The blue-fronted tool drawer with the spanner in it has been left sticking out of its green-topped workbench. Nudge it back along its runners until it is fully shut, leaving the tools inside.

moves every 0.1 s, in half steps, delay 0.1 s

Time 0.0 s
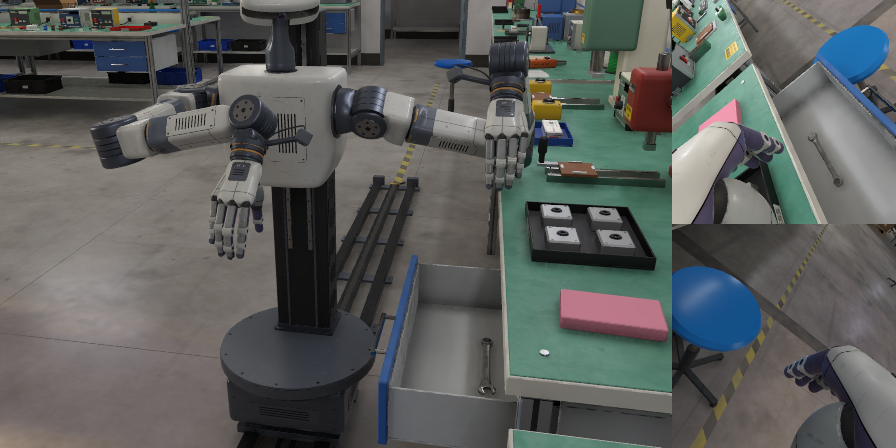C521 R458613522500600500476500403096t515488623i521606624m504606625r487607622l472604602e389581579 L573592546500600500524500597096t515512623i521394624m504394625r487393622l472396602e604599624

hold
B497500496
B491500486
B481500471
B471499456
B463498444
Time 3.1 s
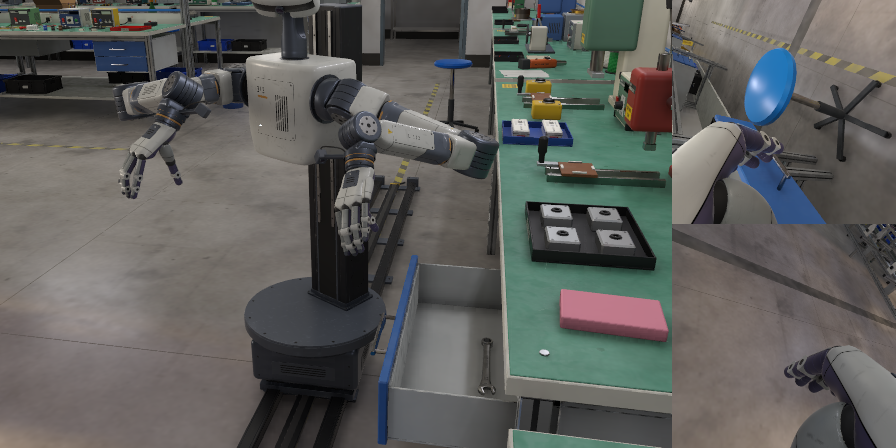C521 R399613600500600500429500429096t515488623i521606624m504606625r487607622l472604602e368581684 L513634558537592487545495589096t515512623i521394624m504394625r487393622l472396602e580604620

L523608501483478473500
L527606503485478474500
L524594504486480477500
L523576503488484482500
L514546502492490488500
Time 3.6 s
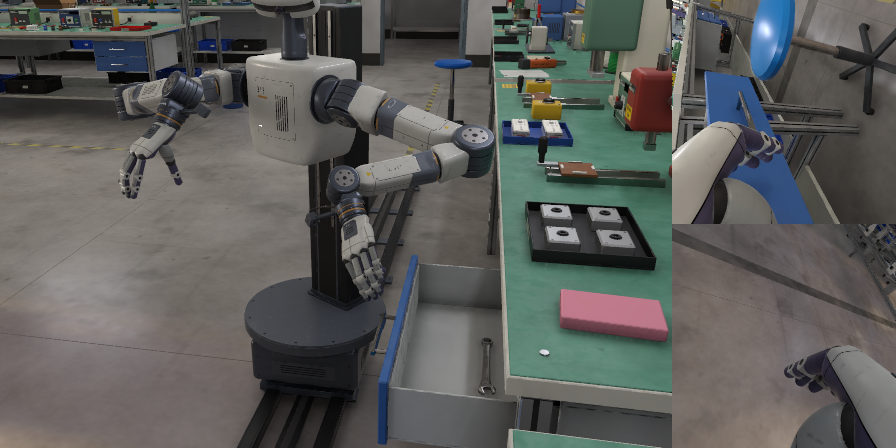C521 R399613599500600500429500429096t515488623i521606624m504606625r487607622l472604602e368581684 L520657558557580484527500596096t515512623i521394624m504394625r487393622l472396602e577598612

Le491480481
hold
hold
hold
L515502495499496497500
L532502492498494495500
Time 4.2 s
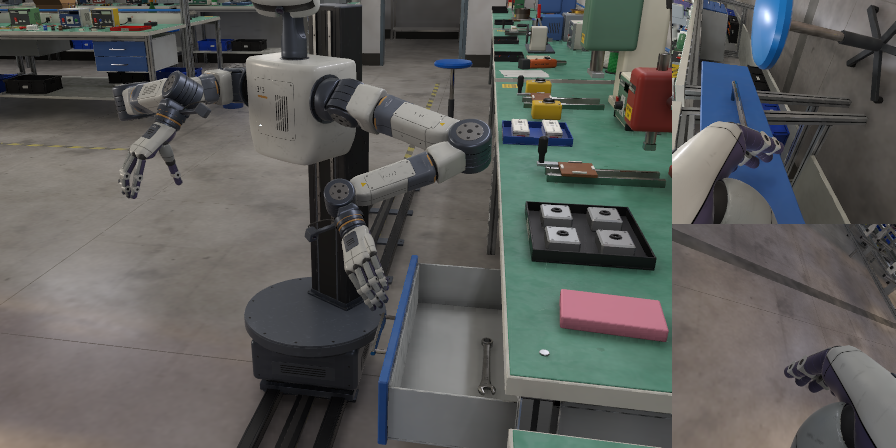C521 R399613599500600500429500429096t515488623i521606624m504606625r487607622l472604602e368581684 L521660558559579484525501597096t515512623i521394624m504394625r487393622l472396602e576596610

L544504488497490492500
L547506485495488491500e512524524
L553506483492486488500e510528524
L560508480493484486500
L573510476491480485500
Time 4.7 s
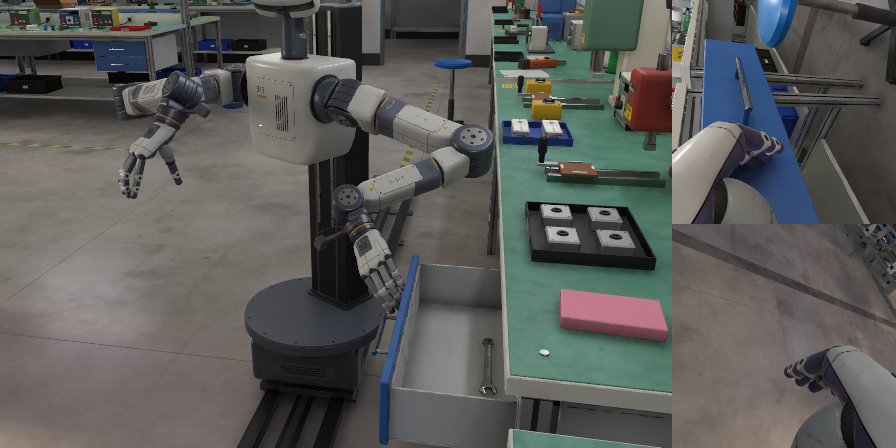C521 R398613600500600500429500429096t515488623i521606624m504606625r487607622l472604602e368581684 L532661555566574486517503599096t515512623i521394624m504394625r490392621l472396602e579602616

L580510475489478485500
L582510474490478483500r496501501
L582510474490478483500e503498503
L581510471490478483500e501494498
L581508471489480485500r495502501e496496494
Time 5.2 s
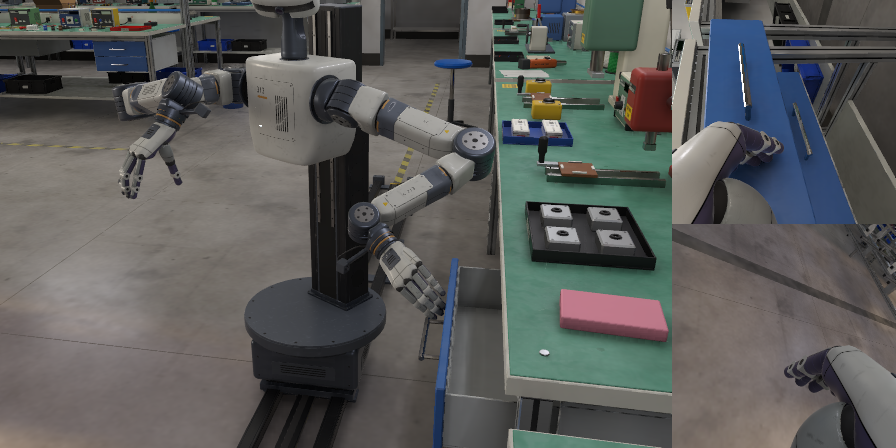C521 R398613599500600500429500429096t515488623i521606624m504606625r487607622l472604602e368581684 L551663549577563493501510600096t515512623i521394624m504394625r489392621l472396602e579602618

L581508471489478485500e496500494
L581510473489478485500e495500491
L581510473490480483500r496502500e492500488
L578510474491482485500e492500488
L570506477494486489500e496500494
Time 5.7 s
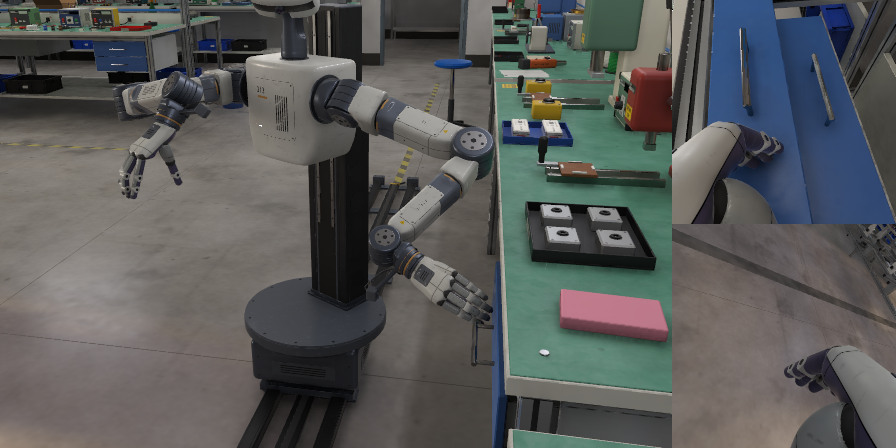C521 R398613599500600500429500429096t515488623i521606624m504606625r487607622l472604602e368581684 L570664542586551502487518597096t515512623i521394624m504394625r487393622l472396602e578602616

L560504482494490493500
L544500488497494497500r499500500
L534500492
L524500495r501499500
L517500496r502499500
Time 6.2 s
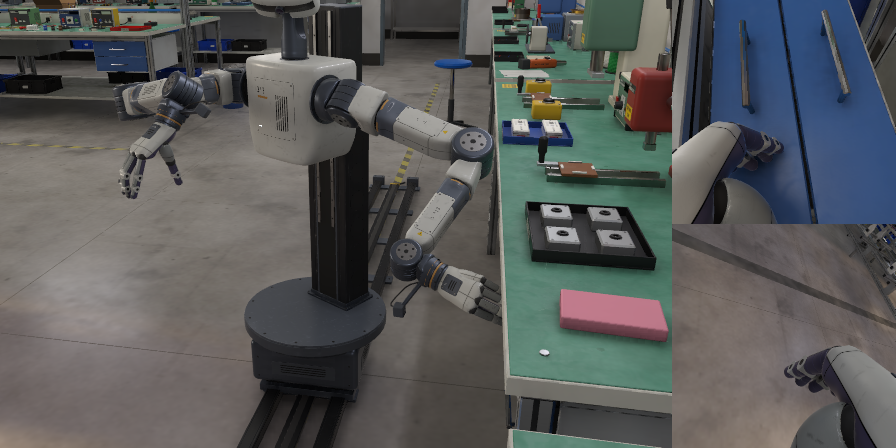C521 R399613599500600500429500429096t515488623i521606624m504606625r487607622l472604602e368581684 L582665539588548506482522596096t515512623i521394624m504394625r485395622l472396602e579602617

L512502496r502498500
Lr501496499
L509506499r500494499
hold
Lr499493499
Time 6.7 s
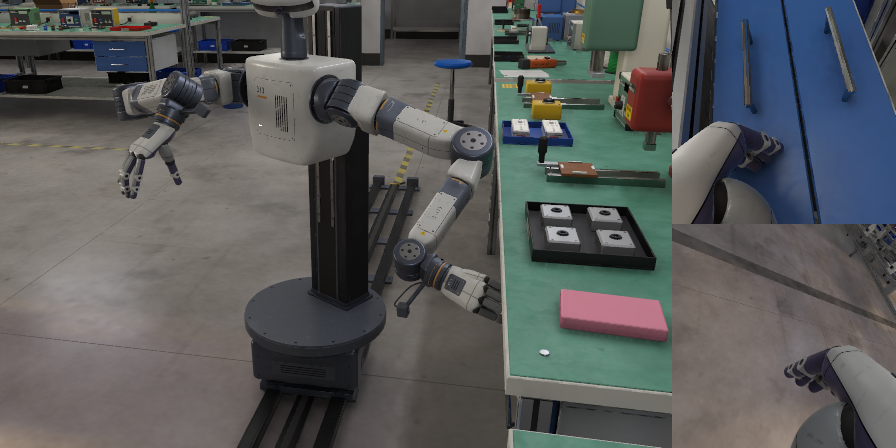C521 R398613600500600500429500429096t515488623i521606624m504606625r487607622l472604602e368581684 L583664539588547504483523596096t515512623i521394624m504394625r489397622l472396602e579602617

L496506505r499492498
L474508511503496503500r498492498
L442504519505502509500r498493498e494496489
L412494528509512515500r500501500
L403488535511520520500r500504501
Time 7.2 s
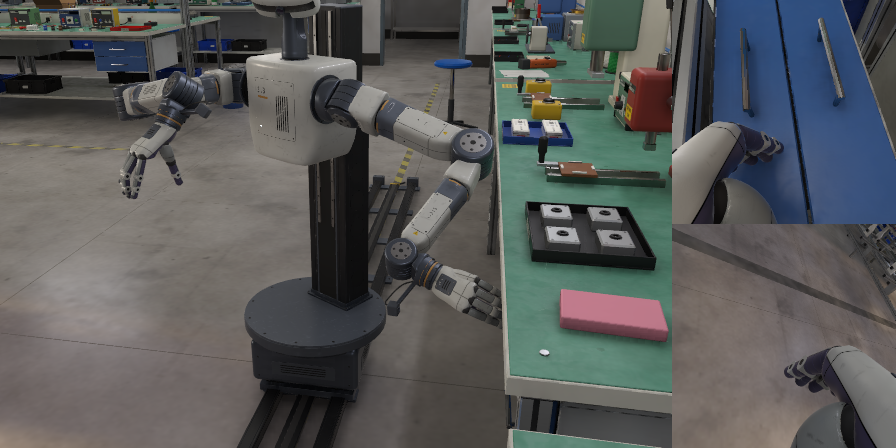C521 R399613599500600500429500429096t515488623i521606624m504606625r487607622l472604602e368581684 L573665542586551503485519597096t515512623i521394624m504394625r487389620l472396602e578602616

L410490534511520520500r501504501
L434494524509516515500
L465496511
hold
hold
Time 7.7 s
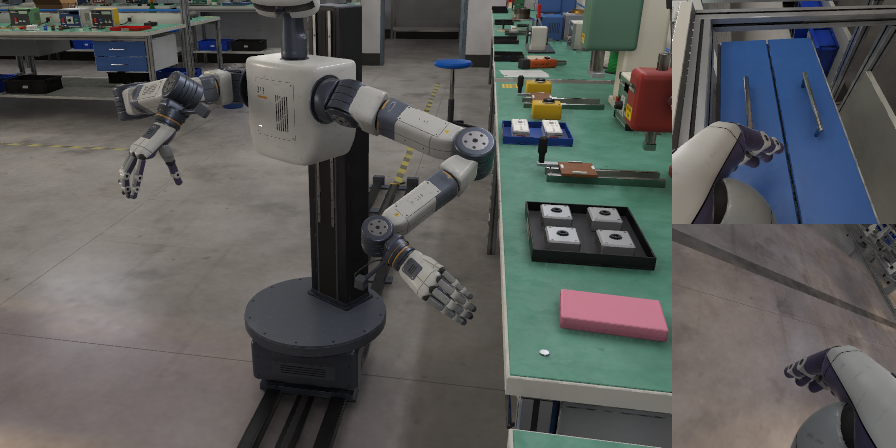C521 R398613599500600500429500429096t515488623i521606624m504606625r487607622l472604602e368581684 L559664547581559497494512599096t515512623i521394624m504394625r488393621l472396602e580603618

hold
hold
hold
hold
hold
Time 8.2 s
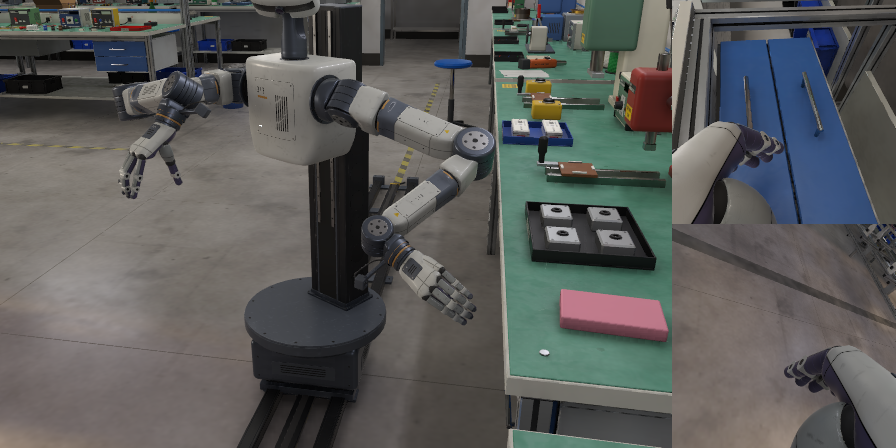C521 R399613599500600500429500429096t515488623i521606624m504606625r487607622l472604602e368581684 L559664547581559498494512599096t515512623i521394624m504394625r488393621l472396602e580603618

hold
hold
hold
hold
hold
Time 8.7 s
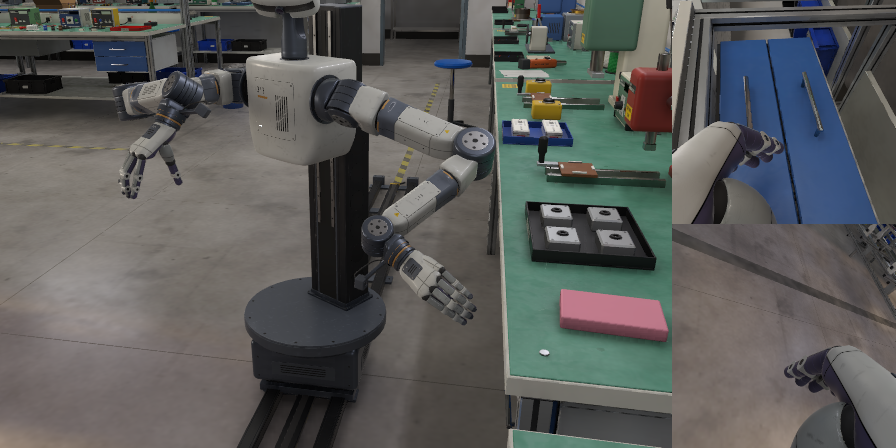C521 R399613599500600500429500429096t515488623i521606624m504606625r487607622l472604602e368581684 L559664547581559498494512599096t515512623i521394624m504394625r488393621l472396602e580603618

done
